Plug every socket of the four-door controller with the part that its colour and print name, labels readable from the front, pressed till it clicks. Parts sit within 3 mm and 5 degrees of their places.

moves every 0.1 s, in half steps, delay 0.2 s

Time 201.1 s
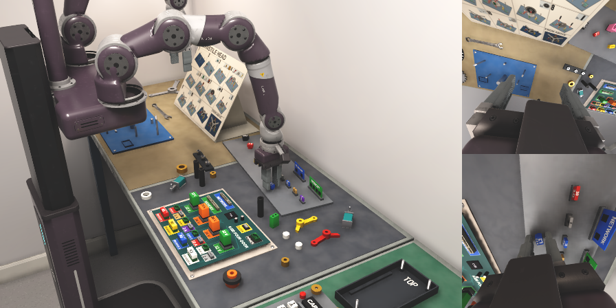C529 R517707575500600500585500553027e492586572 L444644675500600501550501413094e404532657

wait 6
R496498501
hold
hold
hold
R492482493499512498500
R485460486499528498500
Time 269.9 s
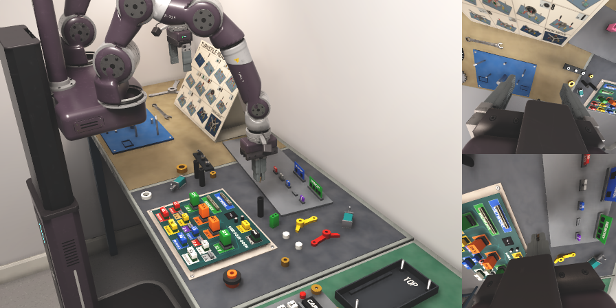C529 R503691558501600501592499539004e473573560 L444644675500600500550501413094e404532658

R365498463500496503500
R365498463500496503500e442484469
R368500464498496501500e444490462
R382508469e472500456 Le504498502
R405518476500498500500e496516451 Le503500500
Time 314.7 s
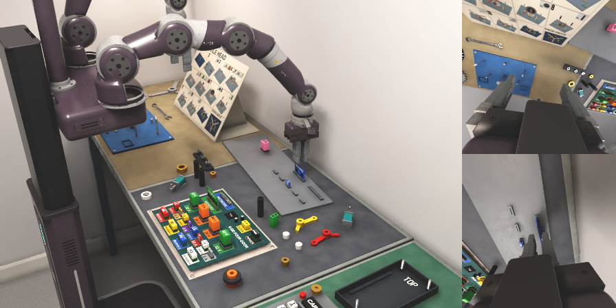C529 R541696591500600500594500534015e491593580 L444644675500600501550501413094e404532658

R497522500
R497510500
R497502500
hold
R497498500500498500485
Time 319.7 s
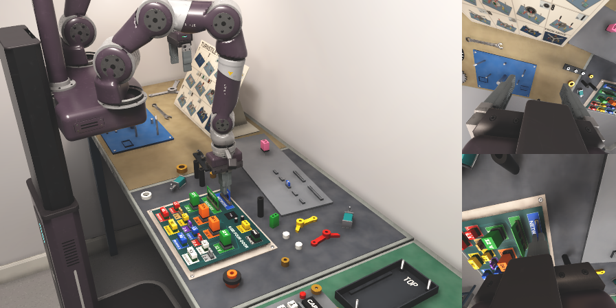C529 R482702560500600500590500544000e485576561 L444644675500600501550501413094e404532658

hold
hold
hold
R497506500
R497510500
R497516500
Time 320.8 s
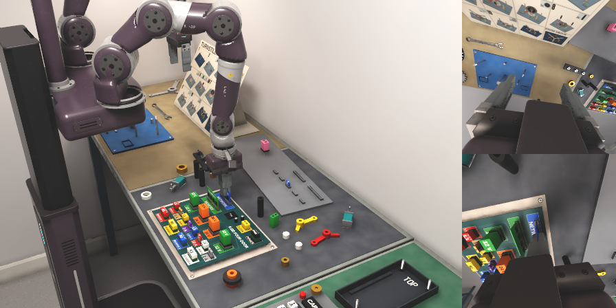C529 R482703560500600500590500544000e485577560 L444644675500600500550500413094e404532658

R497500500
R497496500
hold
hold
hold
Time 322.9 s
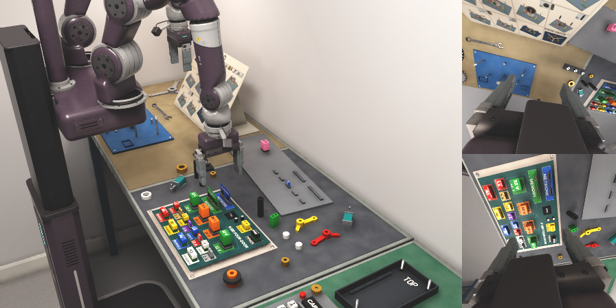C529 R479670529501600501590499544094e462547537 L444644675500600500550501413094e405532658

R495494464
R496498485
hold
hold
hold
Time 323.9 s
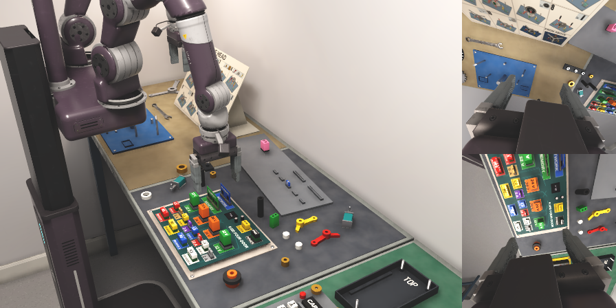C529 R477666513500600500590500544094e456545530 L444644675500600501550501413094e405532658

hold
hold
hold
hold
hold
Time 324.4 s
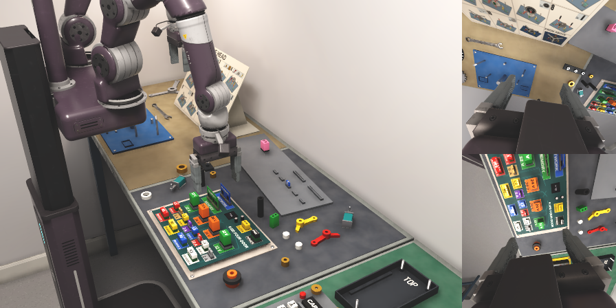C529 R477666513500600500590500544094e456545530 L444644675500600501550501413094e405532658

done
